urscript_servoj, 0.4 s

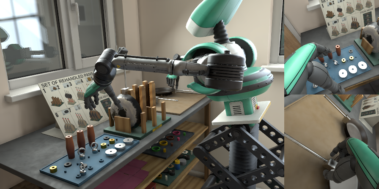R joints 103 57 -109 44 136 -87 -110, 550 -461 64, 3 -6 -100, -2 100 -6, 26, tips 15 19 125, 15 75 126, 6 43 74, -10 40 66, -21 39 59. L joints 91 126 -72 111 131 -64 -11, 338 482 232, 0 -42 -91, -100 0 1, 96, tips 15 12 123, 21 -106 124, 4 -106 125, -13 -107 122, -28 -104 102. Torso joints 178. Base. Camera -275 1145 490, 55 -80 -25, -83 -56 -6
servoj([1.8063, 0.9872, -1.8988, 0.7734, 2.3763, -1.5189, -1.9118]) # right
rq_move(187) # right
set_thumb([0.015, 0.019, 0.125]) # right
set_index([0.015, 0.075, 0.126]) # right
set_middle([0.006, 0.043, 0.074]) # right
set_ring([-0.010, 0.040, 0.066]) # right
set_little([-0.021, 0.039, 0.059]) # right
servoj([1.5801, 2.2063, -1.2616, 1.9415, 2.2827, -1.1230, -0.1880]) # left
rq_move(0) # left
set_thumb([0.015, 0.012, 0.123]) # left
set_index([0.021, -0.106, 0.124]) # left
set_middle([0.004, -0.106, 0.125]) # left
set_ring([-0.013, -0.107, 0.122]) # left
set_little([-0.028, -0.104, 0.102]) # left
set_torso([0.178])
set_base([0.000, 0.000, 0.0000])

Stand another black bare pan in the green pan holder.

servoj([1.7791, 0.9791, -1.8903, 0.7601, 2.3794, -1.5044, -1.9273]) # right
rq_move(185) # right
set_little([-0.021, 0.039, 0.060]) # right
set_base([0.000, 0.000, 0.0002])
